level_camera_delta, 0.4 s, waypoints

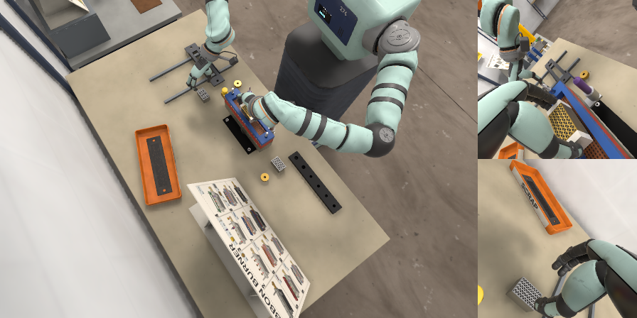R -113 845 565, 1 100 0, -82 1 -57, 44, tips 13 11 104, 18 68 105, 4 67 106. L 54 788 427, 0 100 2, 55 1 -83, 59, tips 13 -6 105, 18 -78 107, 3 -77 105. Base. Camera 940, 2 95 32, 100 -2 0

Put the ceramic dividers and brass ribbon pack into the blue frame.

R497540502500500500500t500500500i500499500 L500500500500500500485t500482499i499507501m500510499 B500500500
